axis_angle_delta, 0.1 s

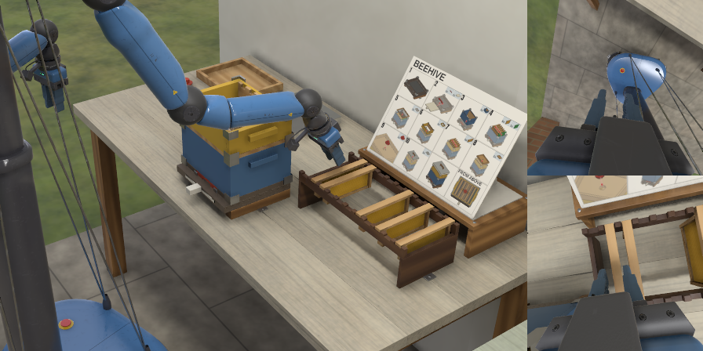R 600 -491 175, 45 -12 -88, -26 -97 0, 28. L 215 228 238, 1 0 -100, 0 -100 0, 32. Base. Camera -1025 -1599 1381, 64 54 -54, 65 -76 1

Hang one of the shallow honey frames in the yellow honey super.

right position: 0.0 0.0 -3.1; rotation: 0.11 0.14 -0.98 0.5
left position: 0.0 0.0 0.0
base: 0.0 0.0 0.0
